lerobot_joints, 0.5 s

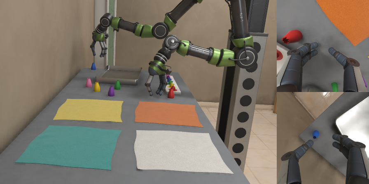R joints 7 34 70 -19 -69 -151, 717 -335 108, 0 1 -100, -82 58 1, 50, tips 0 -34 145, 12 33 146, -12 33 146. L joints -4 -23 125 -25 -71 -140, 372 245 31, 0 0 -100, 83 56 0, 28, tips 0 24 146, 12 -21 147, -12 -21 147. Torso joints 675. Base. Camera 490 1510 397, -3 -96 -28, -100 1 5
{"right_j1.pos": 7.3, "right_j2.pos": 33.9, "right_j3.pos": 70.0, "right_j4.pos": -18.6, "right_j5.pos": -68.6, "right_j6.pos": -150.6, "right_grip.pos": 40, "right_thumb_x.pos": 0.0, "right_thumb_y.pos": -34.2, "right_thumb_z.pos": 145.3, "right_index_x.pos": 11.5, "right_index_y.pos": 33.2, "right_index_z.pos": 146.3, "right_middle_x.pos": -11.5, "right_middle_y.pos": 33.2, "right_middle_z.pos": 146.3, "left_j1.pos": -3.9, "left_j2.pos": -22.8, "left_j3.pos": 125.4, "left_j4.pos": -25.0, "left_j5.pos": -70.8, "left_j6.pos": -140.2, "left_grip.pos": 22, "left_thumb_x.pos": 0.0, "left_thumb_y.pos": 23.8, "left_thumb_z.pos": 146.0, "left_index_x.pos": 11.5, "left_index_y.pos": -21.0, "left_index_z.pos": 147.4, "left_middle_x.pos": -11.5, "left_middle_y.pos": -21.0, "left_middle_z.pos": 147.4, "t1.pos": 675.2, "forward.pos": 0.0, "left.pos": 0.0, "turn_left.pos": 0.0}

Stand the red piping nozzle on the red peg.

{"right_j1.pos": 7.3, "right_j2.pos": 33.9, "right_j3.pos": 70.0, "right_j4.pos": -18.6, "right_j5.pos": -68.6, "right_j6.pos": -150.6, "right_grip.pos": 40, "right_thumb_x.pos": 0.0, "right_thumb_y.pos": -34.5, "right_thumb_z.pos": 145.3, "right_index_x.pos": 11.5, "right_index_y.pos": 32.5, "right_index_z.pos": 146.7, "right_middle_x.pos": -11.5, "right_middle_y.pos": 32.5, "right_middle_z.pos": 146.7, "left_j1.pos": -4.4, "left_j2.pos": -22.3, "left_j3.pos": 132.4, "left_j4.pos": -24.6, "left_j5.pos": -78.0, "left_j6.pos": -142.5, "left_grip.pos": 37, "left_thumb_x.pos": 0.0, "left_thumb_y.pos": 32.6, "left_thumb_z.pos": 145.2, "left_index_x.pos": 11.5, "left_index_y.pos": -31.7, "left_index_z.pos": 146.2, "left_middle_x.pos": -11.5, "left_middle_y.pos": -31.7, "left_middle_z.pos": 146.2, "t1.pos": 675.2, "forward.pos": 0.0, "left.pos": -0.1, "turn_left.pos": 0.0}
